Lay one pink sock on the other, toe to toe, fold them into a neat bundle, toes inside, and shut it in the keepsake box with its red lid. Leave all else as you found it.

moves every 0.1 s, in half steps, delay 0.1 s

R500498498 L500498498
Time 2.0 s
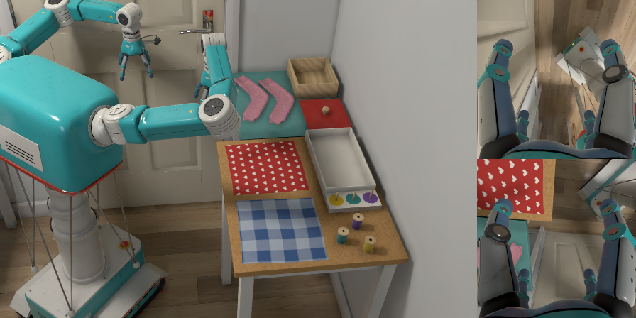C542 R481767616500600501415500553126t500427623i572500623m500572623r428500623e488728545 L406779679500600500584500446126t500573623i573500623m500427623r427500623e339737706

R500492498 L500492498
R498480498e504494502 L498480498e498484498
R498466498e506484504 L498466498e498468496
R498456498e504474502 L498454498e498456494
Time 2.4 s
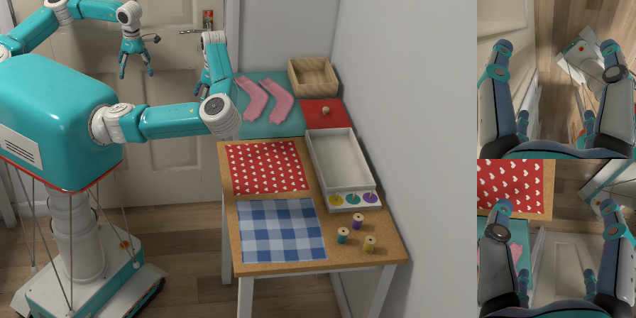C542 R481764616500600501415500553126t500427623i572500623m500572623r428500623e488727545 L406776679500600500584500446126t500573623i573500623m500427623r427500623e339736705

R498446498e504474506 L498446498e498454494
R500446498e504474506 L500446500e498454494
R500454498e502472504 L500454498e500458494
R498462500e502474504 L500462498e498464496
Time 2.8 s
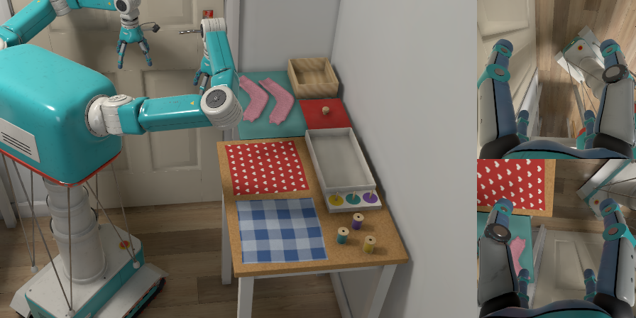C542 R481753616500600501415500553126t500427623i572500623m500572623r428500623e489720546 L406765679500600500584500446126t500573623i573500623m500427623r427500623e338723704

R498466500e502476502 L498466498e498468498
R500466498e502476502 L498468500e498468498
R500464498e502476502 L500464498e498466498
R500464498e502476502 L500464498e500466498
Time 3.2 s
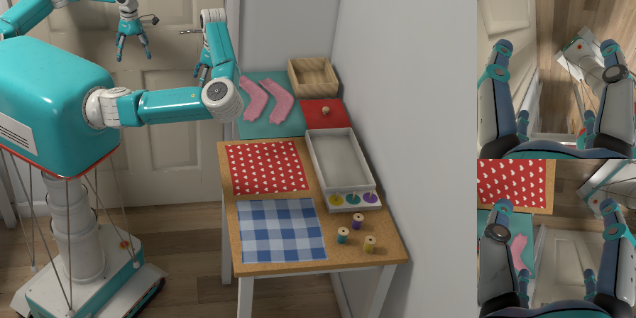C542 R481747616500600501415500553126t500427623i572500623m500572623r428500623e490716547 L406758679500600500584500446126t500573623i573500623m500427623r427500623e338718703

R500462500e504476504 L500462500e498464498
R498462500e504474506 L498462500e498462498
R498468500e504476504 L498466498e498464500
R498480498e504488502 L500480498e498478500
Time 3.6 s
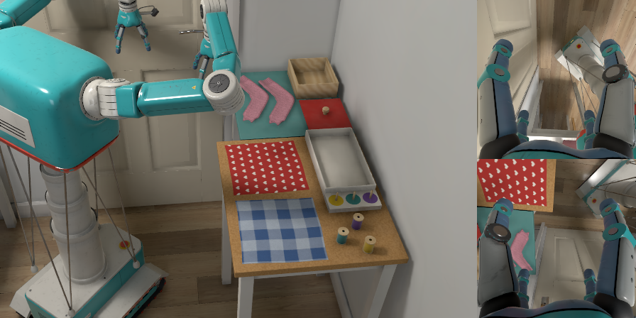C542 R481739617500600501415500553126t500427623i572500623m500572623r428500623e490710548 L406751679500600500584500446126t500573623i573500623m500427623r427500623e338709703

R500492498e502500506
Re502508500
hold
L498494498
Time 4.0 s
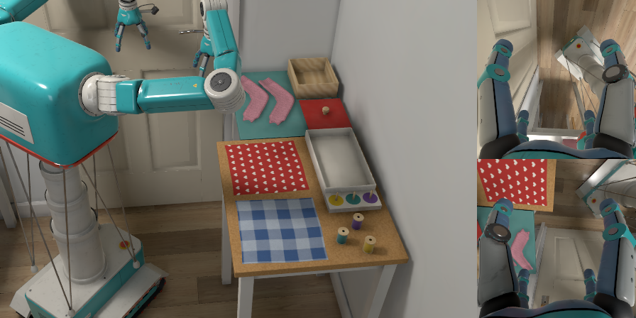C542 R481738617500600501415500553126t500427623i572500623m500572623r428500623e491709548 L406750679500600500584500446126t500573623i573500623m500427623r427500623e338707703

hold
B500500499
B500500495
B500500489
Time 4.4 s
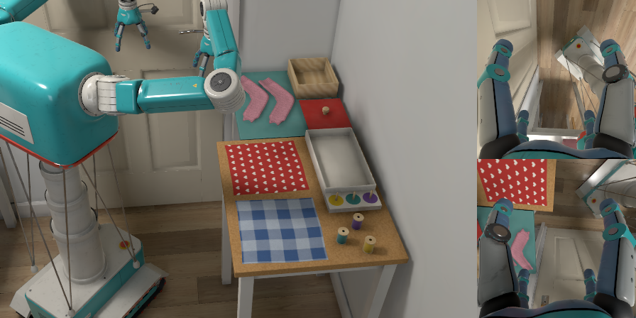C542 R481738616500600501415500553126t500427623i572500623m500572623r428500623e491709549 L406749679500600500584500446126t500573623i573500623m500427623r427500623e338707703

B500500481
B500499474
L500496496 B500498469
R500496498 B500497464
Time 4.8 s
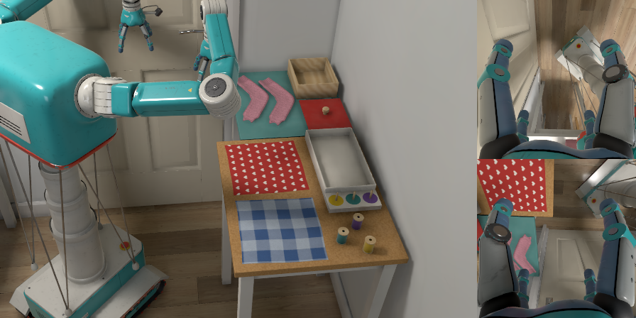C542 R481737609500600501419500558126t500427623i572500623m500572623r428500623e488709542 L410749676500600500581500441126t500573623i573500623m500427623r427500623e343707704

R500498498 B500496459
R500498498 B500495454
L500498498 B500493450
B500492446
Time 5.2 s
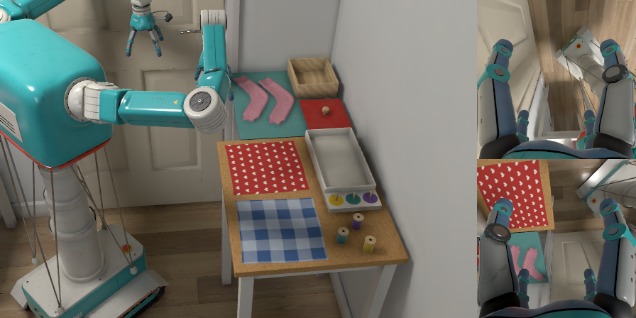C542 R481737590500600501429500570126t500427623i572500623m500572623r428500623e477709522 L421749667500600500571500430126t500573623i573500623m500427623r427500623e360707705

B500490442
R500498498 L500498500 B500488438
B500486435
B499483433
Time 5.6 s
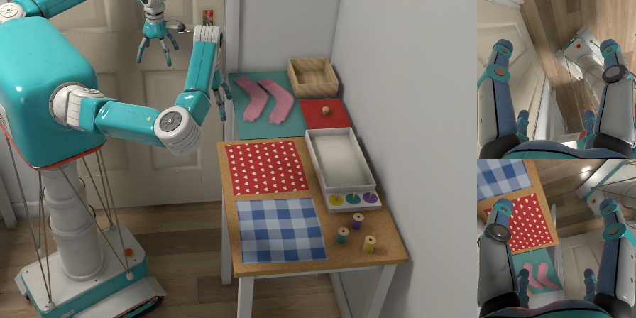C542 R478737566501600501444500583126t500427623i572500623m500572623r428500623e460709500 L434749653500600500556500417126t500573623i573500623m500427623r427500623e381707702

B499481430
L500496498 B499478427
B499476426
B499473427
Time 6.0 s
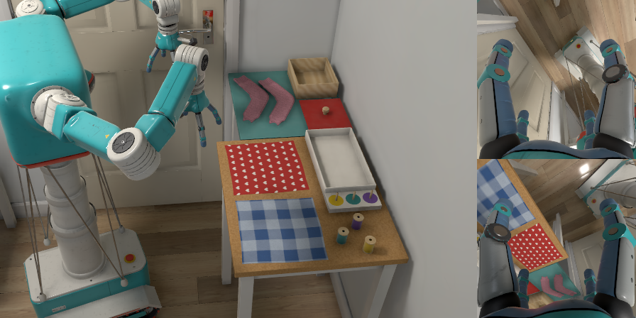C542 R468737540501600501465500594126t500427623i572500623m500572623r428500623e435709479 L446749634500600500535500406126t500573623i573500623m500427623r427500623e406707694

L498498500 B499470426
B499467429
R500498498 B498464432
B498460435
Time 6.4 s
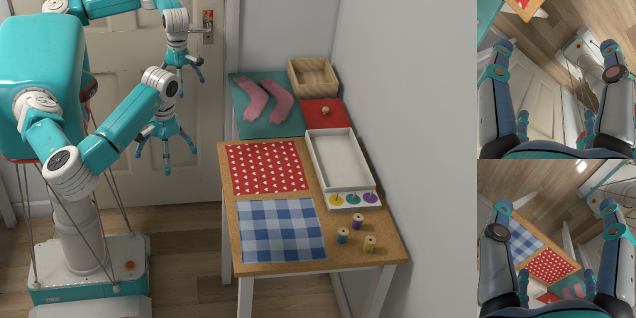C542 R452737516501600500488500599126t500427623i572500623m500572623r428500623e410709467 L453749614500600500512500401126t500573623i573500623m500427623r427500623e426707683

B498458434
B499455433
B499452436
L500498500 B500449432
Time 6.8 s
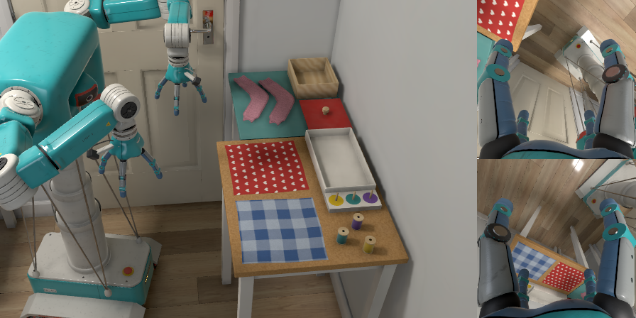C542 R431738497501600500511500599126t500427623i572500623m500572623r428500623e374709459 L455749591500600500488500401126t500573623i573500623m500427623r427500623e447707663

B502448420
B505446415
R500500494 B508442440
B509440455
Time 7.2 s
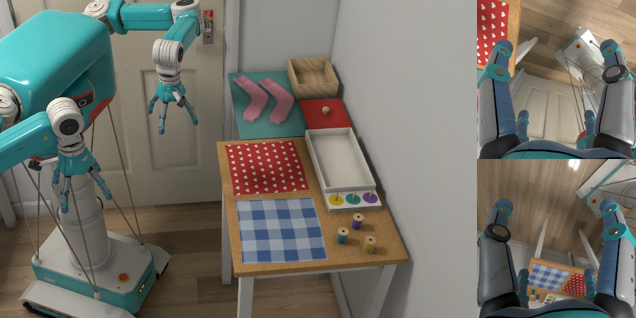C542 R405738483501600500535499594126t500427623i572500623m500572623r428500623e345709459 L451749569500600500465500406126t500573623i573500623m500427623r427500623e460707643

B508439458
B507437463
B506435468
R502498500 B505433473
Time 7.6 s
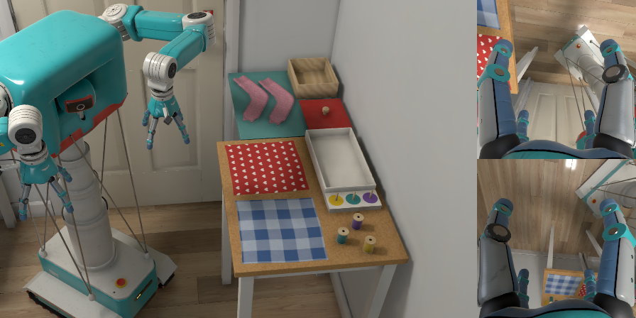C542 R385737475501600500553500585126t500427623i572500623m500572623r428500623e317709465 L447749550500600500447500415126t500573623i573500623m500427623r427500623e471707619

B505432478
B504430484
R502498500 L500498500 B503429489
B503428495
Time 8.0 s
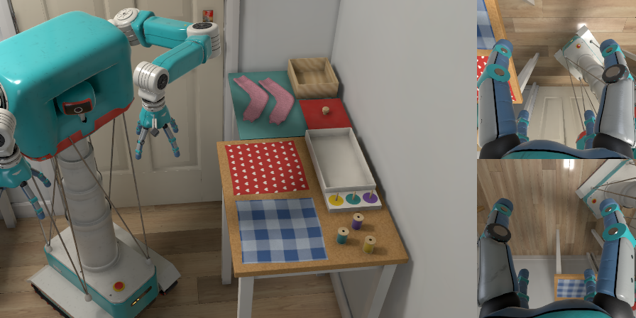C542 R374737473501600500561500579126t500427623i572500623m500572623r428500623e307709469 L443749541500600500438500421126t500573623i573500623m500427623r427500623e474707608

B503427501
B502426507
B501425514
B502425513
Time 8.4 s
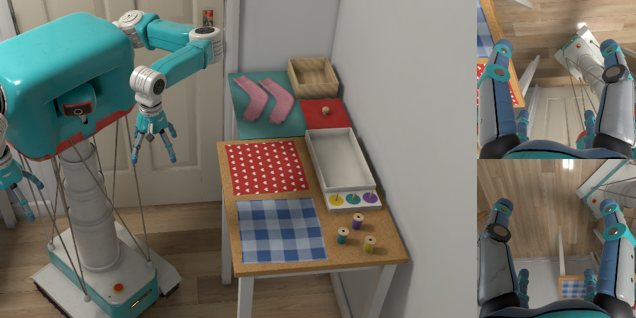C542 R374737472501600500562499578126t500427623i572500623m500572623r428500623e306709469 L444749540500600500438500422126t500573623i573500623m500427623r427500623e475707605

B509427499
B524427514
L507502493 B536428539
R514500499 B545430554
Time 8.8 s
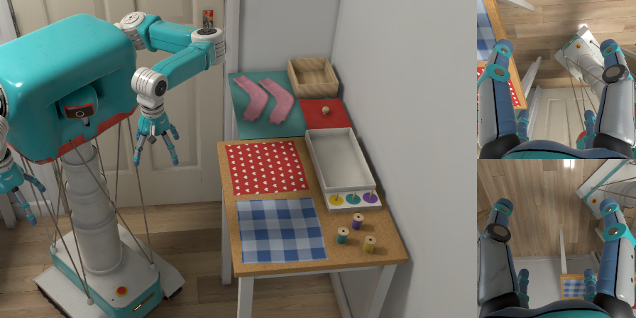C542 R375737467501600500564499577126t500427623i572500623m500572623r428500623e306709468 L447749533501600500435500424126t500573623i573500623m500427623r427500623e479706598

B553432563
R498498500 L496496500 B558435566
B560438568
B561441570
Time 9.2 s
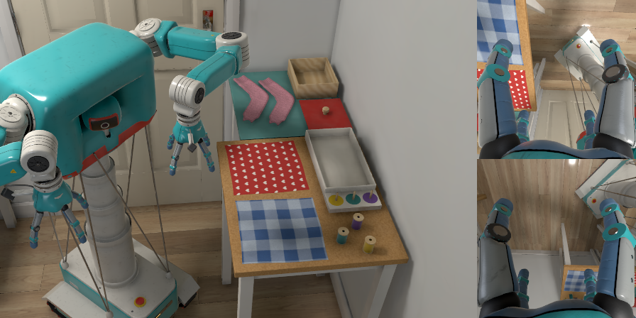C542 R412737453501600500555500584126t500427623i572500623m500572623r428500623e344709444 L475749527500600500445500417126t500573623i573500623m500427623r427500623e501707594

B558443568
B552445562
R496496502 B543447555
B534449549
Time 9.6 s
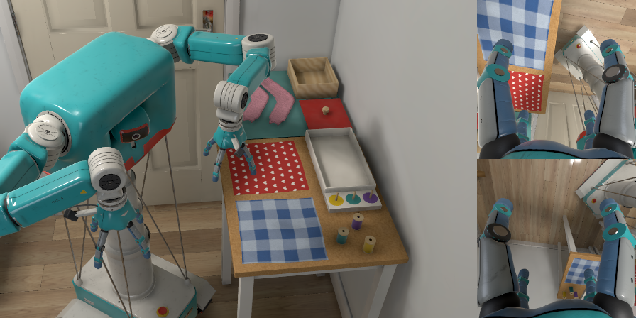C542 R441738444500600500547500589126t500427623i572500623m500572623r428500623e370709431 L497749524500600500453500412126t500573623i573500623m500427623r427500623e513707594

B523450541
hold
R492496503
hold
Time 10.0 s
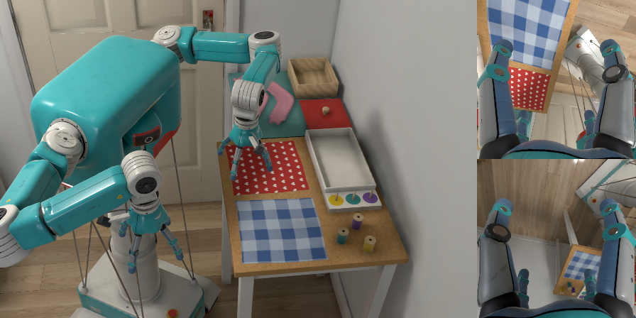C542 R458737446501600500537500593126t500427623i572500623m500572623r428500623e394709423 L505749531500600500463500407126t500573623i573500623m500427623r427500623e517706602

hold
R494500495 L496498494
hold
hold
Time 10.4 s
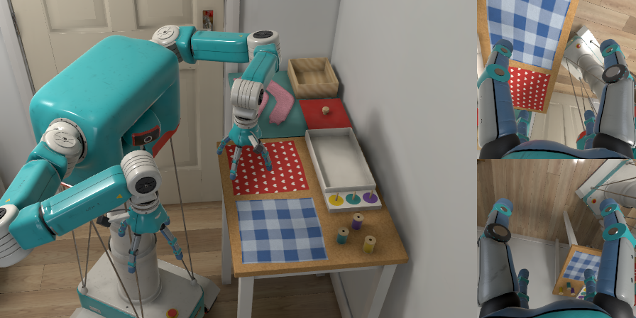C542 R454737444501600500540500592126t500427623i572500623m500572623r428500623e388709424 L504749528500600500460500408126t500573623i573500623m500427623r427500623e518707598

hold
R500498498
hold
L501498508t500495500i495500500m500505500r505500500 B500500500
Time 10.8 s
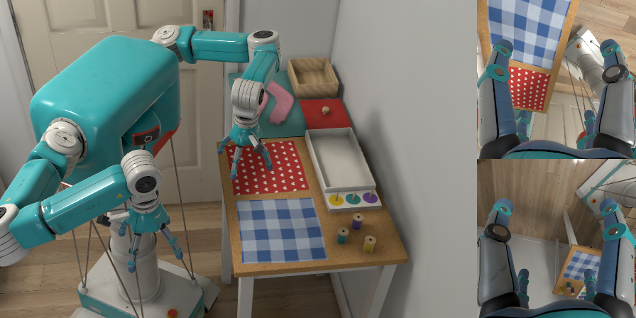C542 R455737444501600500540500592126t500427623i572500623m500572623r428500623e389709424 L505749528500600500460500408126t500573623i573500623m500427623r427500623e518707599

L504502526500498500500t500488500i488500500m500512500r512500500
R492496501 L506508544500498500500t500488500i488500500m500512500r512500500
R498498504 L524514568500494500500t500490500i489500500m500511500r511500500
R504498502 L531518582500492500500t500494500i489500500m500511500r511500500
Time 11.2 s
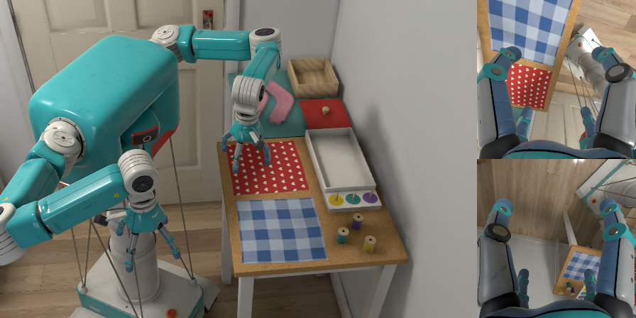C542 R454737444501600500540500592126t500427623i572500623m500572623r428500623e388709424 L507751537500600500462500408107t500560623i560500623m500440623r440500623e521708608

L525518584500492500500t500495500i489500500m500511500r511500500
R494496500 L521516583500494500500t500495500i489500500m500511500r511500500
L525518582500494500500t500494500i489500500m500511500r511500500
L527518582500494500500t500493500i489500500m500511500r511500500
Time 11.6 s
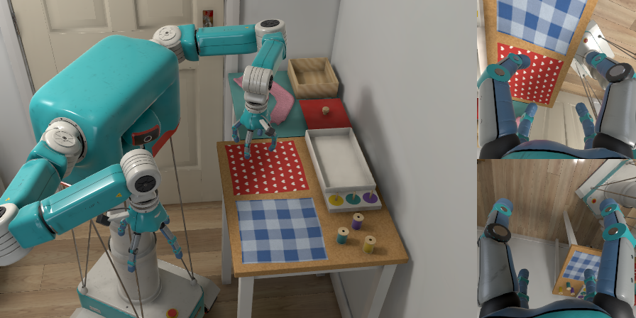C542 R454737444501600500540500592126t500427623i572500623m500572623r428500623e389709424 L513756555500600499467499406088t500553624i548500623m500452623r452500623e524711627

R498498500 L527518582502494500500t500492500i488500500m500512500r512500500
L525518582502492500500t500491500i488500500m500512500r512500500
L525518584500492500500t500491500i488500500m500512500r512500500
L525518584500494500500t500490500i487500500m500513500r513500500
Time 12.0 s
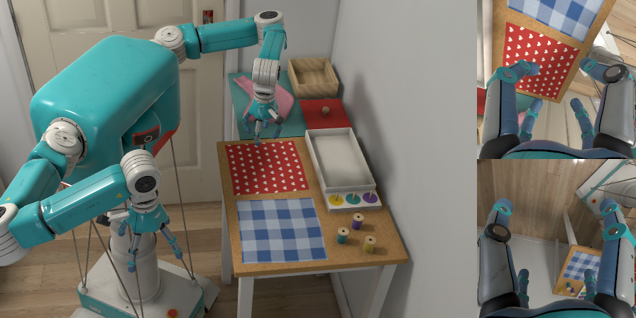C542 R454737444501600500540500592126t500427623i572500623m500572623r428500623e389709424 L519761573500600499472500404064t500543624i534500624m500466624r466500624e522714646

L525518584502494500500t500488500i487500500m500513500r513500500
L525518582502494500500t500487500i494500500m500506500r506500500
L527518582500492500500t500487499i493500499m500507499r506500499
L525518584500492500500t500490499i498500499m500502499r502500499
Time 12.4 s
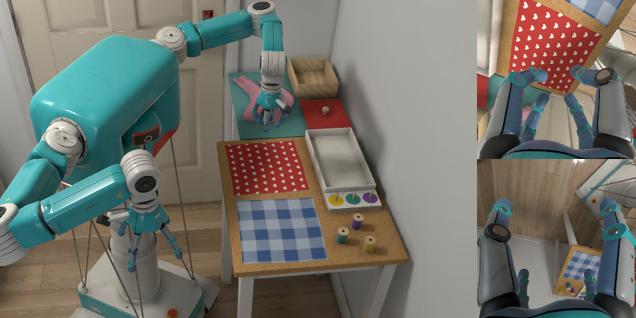C542 R454737444501600500540500592126t500427623i572500623m500572623r428500623e389709424 L525765591500600500477500403039t500529624i524500624m500476624r476500624e516715664

L523518586500494500500t500493497i486500495m500514495r514500495
L521518585500494500500t500497500i498500500m500502500r503500500
L519518585500492500500t500495499i493500498m500507498r507500498
L517518587500492500500t500487495i485500492m500515492r515500492
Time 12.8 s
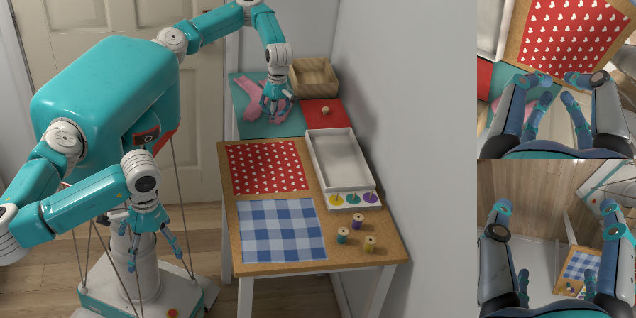C542 R454737444501600500540500592126t500427623i572500623m500572623r428500623e389709424 L530770610500600499483499402025t500522622i517500622m500483622r483500622e506713679

L515518587502494500500t500501500i501500500m500499500r499500500
L511518587502494500500t500496498i494500497m500506497r507500497
L509518586500492500500t500506503i511500505m500489505r489500505
L507518586500492500500t500503503
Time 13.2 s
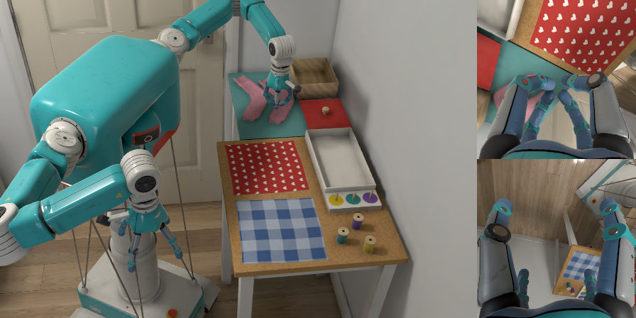C542 R454737444501600500540500592126t500427623i572500623m500572623r428500623e389709424 L533774626500600500487500401015t500517620i511500619m500489619r489500619e497711687

L505520588500494500500t500503503r491500504
L503520588500494500500
L501518586500492500500i502500501
L499518586500492500500
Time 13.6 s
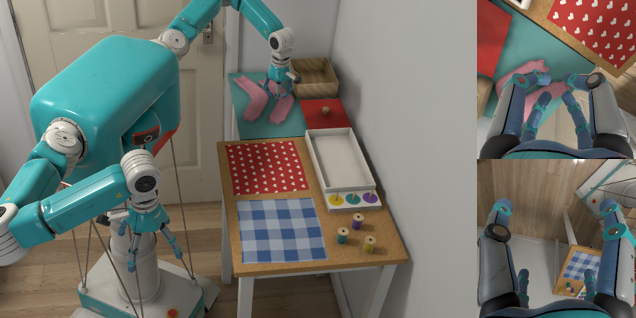C542 R454737444501600500540500592126t500427623i572500623m500572623r428500623e389709424 L534779648500600499493499400026t500520623i520500623m500481623r480500623e483704695

L495518589502494500500
L493518589502494500500
L491518587500494500500
L491520587500492500500
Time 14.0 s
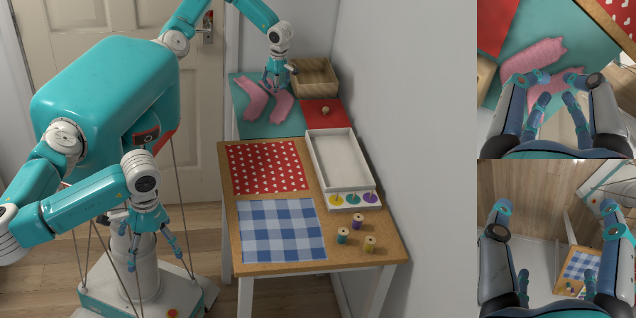C542 R454737444501600500540500592126t500427623i572500623m500572623r428500623e389709424 L533783664500600500498500400026t500520623i520500623m500480623r480500623e476700696

L493520587500492500500
L493518587500494500500
L491518587502494500500e484498505
L491518587502494498500
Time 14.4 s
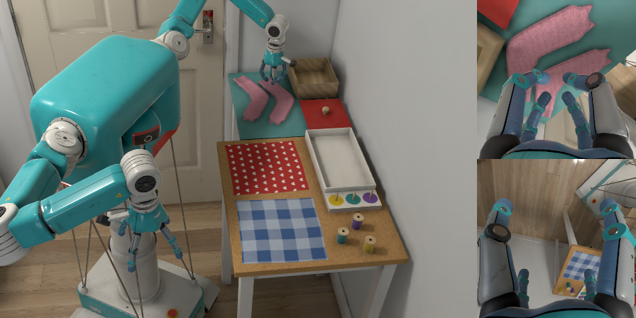C542 R454737444501600500540500592126t500427623i572500623m500572623r428500623e389709424 L532788683499600500503500400026t500520623i520500623m500480623r480500623e472697697

L493518587500494498500
L491520587500492500500
L491520585500492500500
L491518587500494500500
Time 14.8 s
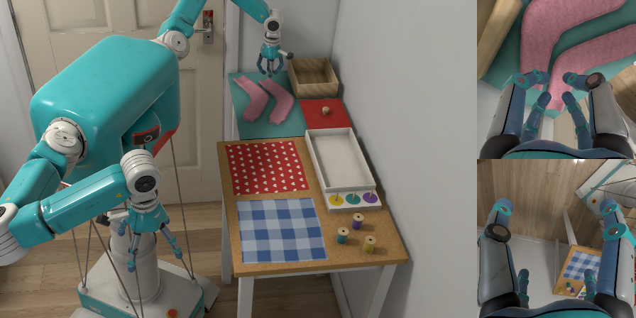C542 R454737444501600500540500592126t500427623i572500623m500572623r428500623e389709424 L530794705500600499509499400026t500520623i520500623m500480623r480500623e471698698

L491518585502494500500
L492516579502494500500
L495512561500496500500
L495508541500496500500
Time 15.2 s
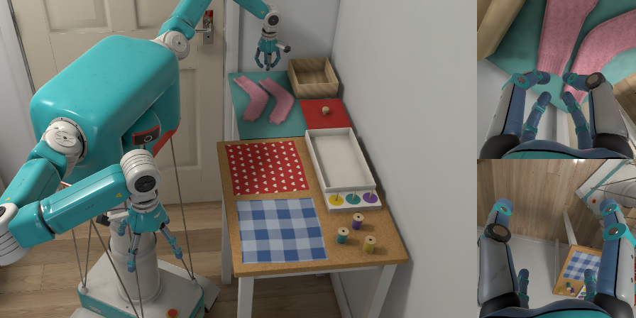C542 R454737444501600500540500592126t500427623i572500623m500572623r428500623e389709424 L528798721500600500513500401026t500520623i520500623m500480623r480500623e474702698

L498502520
hold
hold
hold
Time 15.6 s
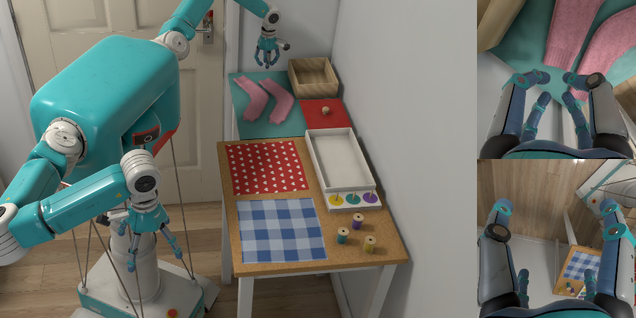C542 R454737444501600500540500592126t500427623i572500623m500572623r428500623e389709424 L528798724500600500514500401026t500520623i520500623m500480623r480500623e475703698

hold
L498498500
L498496500
hold
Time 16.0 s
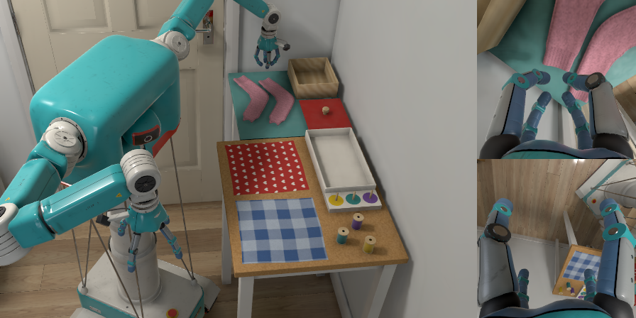C542 R454737444501600500540500592126t500427623i572500623m500572623r428500623e389709424 L528798724500600500514500401026t500520623i520500623m500480623r480500623e474703698

hold
L500502500
L498518500
L498540502
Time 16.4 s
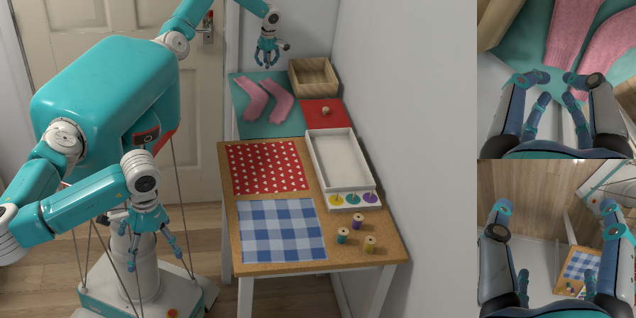C542 R454737444501600500540500592126t500427623i572500623m500572623r428500623e389709424 L528800724500600500514500401026t500520623i520500623m500480623r480500623e475704698

L498558502
L498566502
L498556502
L500542502
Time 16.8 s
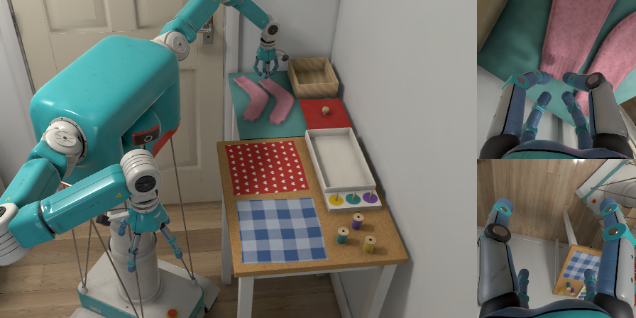C542 R454737444501600500540500592126t500427623i572500623m500572623r428500623e389709424 L528813724500600500514500401026t500520623i520500623m500480623r480500623e480711698

L498532500
L498524500
L498512500
L498508500t500501500
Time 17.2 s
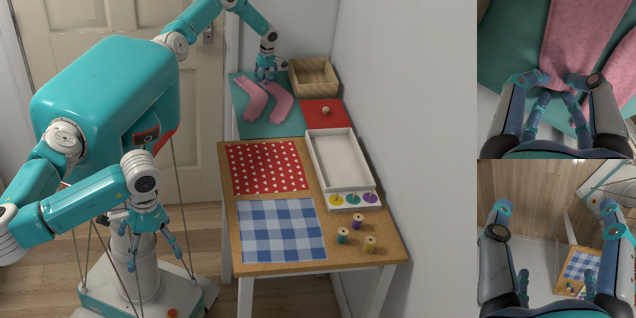C542 R454737444501600500540500592126t500427623i572500623m500572623r428500623e389709424 L528818724500600500515500401026t500519623i520500623m500480623r480500623e482714697

hold
hold
Lt500497501i497500501m500503501r504500500
Li496500501m500504501r505500500
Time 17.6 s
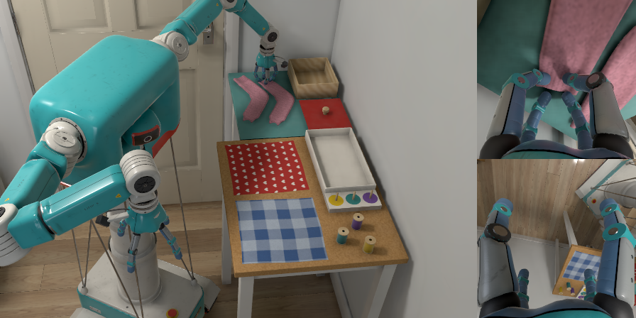C542 R454738444501600500540500592126t500427623i572500623m500572623r428500623e389709424 L528818724501600500515500401025t500519623i519500623m500480623r481500623e482715697

Lt500496500m500505500r505500500
Lt500496500i495500500m500506499r505500500
R502496504 L496508502t500496500i495500500m500506499r505500500
Lt500496501m500505500r505500500
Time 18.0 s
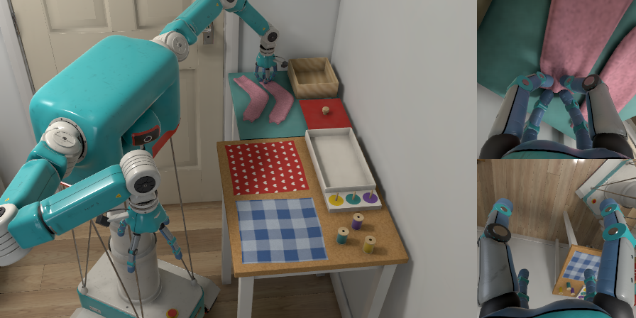C542 R454738444501600500540500592126t500427623i572500623m500572623r428500623e389709424 L528818724501600500515500401015t500514622i514500623m500486623r486500623e482714697

Lt500497501i496500501m500505500r506500500
Lt500497501i496500501m500505500r506500500
Lt500496501i496500501m500506500r506500500
L498508500t500495500i495500500m500506499r507500499
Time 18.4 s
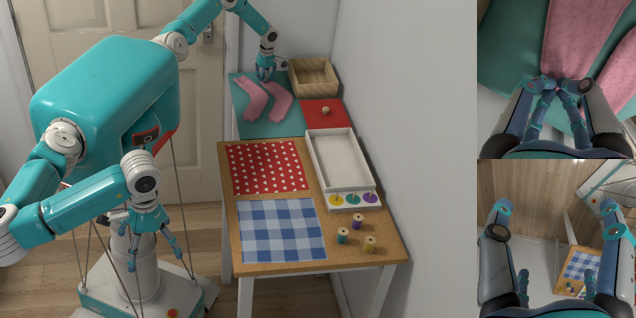C542 R454737444501600500540500592126t500427623i572500623m500572623r428500623e389709424 L528818724501600500515500401007t500510623i510500623m500490624r490500624e482714698

Lt500500499i494500499m500507499r509500500
Lt500500499i492500501m500509501r504500498
Li498500499m500509501
Lt500498499i495500497m500510498r506500497
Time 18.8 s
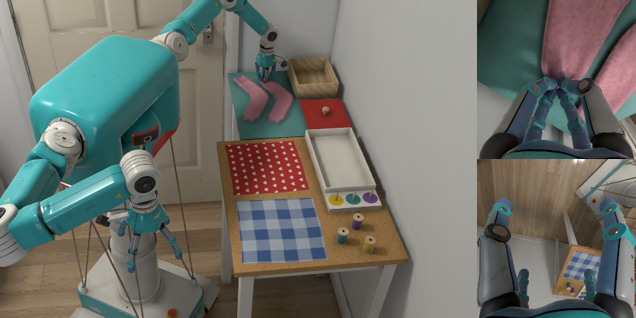C542 R454737444501600500540500592126t500427623i572500623m500572623r428500623e389709424 L528817724500600500515500401003t500511624i506500626m500495627r491500625e482714698

Lt500487493i482500487m500519485r523500488
Lt500478486i469500475m500531471r536500475
Lt500472479i462500464m500537458r542500462
Lm500537460
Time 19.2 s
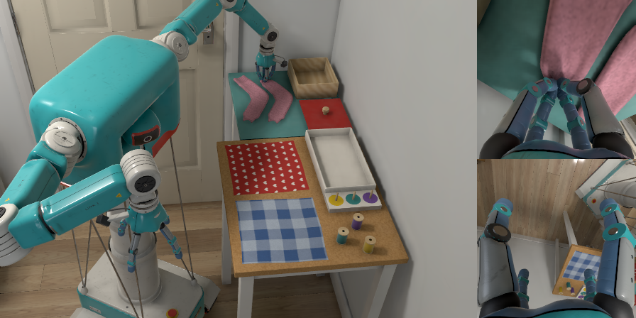C542 R454737444501600500540500592126t500427623i572500623m500572623r428500623e389709424 L528817725500600501515500401000t500509623i506500624m500496625r494500625e482714698

L500506496m500537462
L498488496i464500465
L492466497t500475480
L484444501
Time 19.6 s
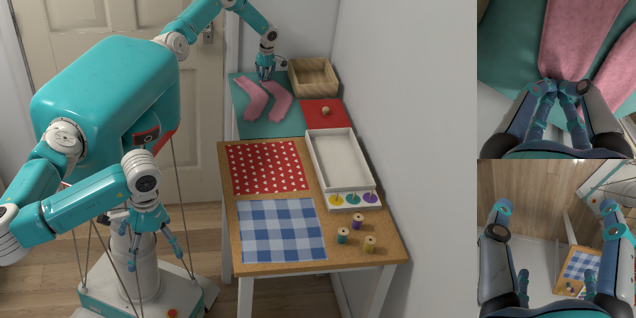C542 R454737444501600500540500592126t500427623i572500623m500572623r428500623e389709424 L527816724500600500514500401000t500507622i505500623m500496625r494500625e482713698

L474436504
R498498500 L458450505t500476481
L444470507500498500500
L435484509
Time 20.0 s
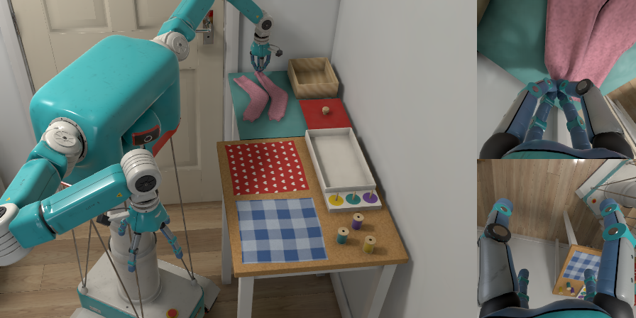C542 R454737444501600500540500592126t500427623i572500623m500572623r428500623e389709424 L518805725500600500515500401000t500507622i505500623m500496625r494500625e472701698

L433494509
L438508507e476486502
L446520506
L462532505
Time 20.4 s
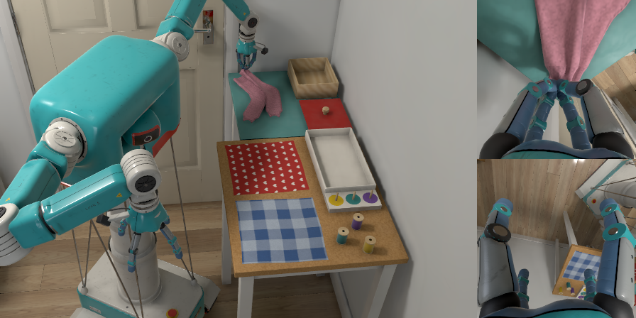C542 R454737444501600500540500592126t500427623i572500623m500572623r428500623e389709424 L506806726500600500515500401000t500507622i505500623m500496625r494500625e468697698

L474538504
L484536503
L490530501
L494516500
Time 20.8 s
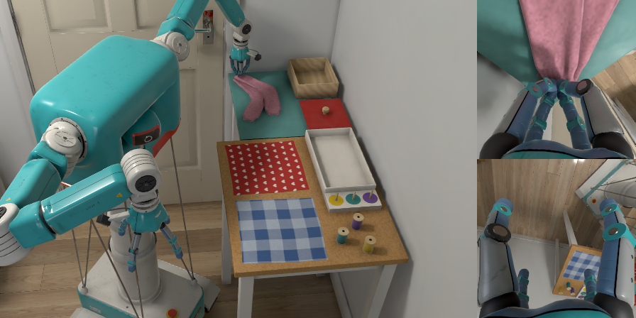C542 R454737444501600500540500592126t500427623i572500623m500572623r428500623e389709424 L501814727500600500516500401000t500507622i505500623m500496625r494500625e470701699

L498504500
L500498500500498500500
L500498500
hold
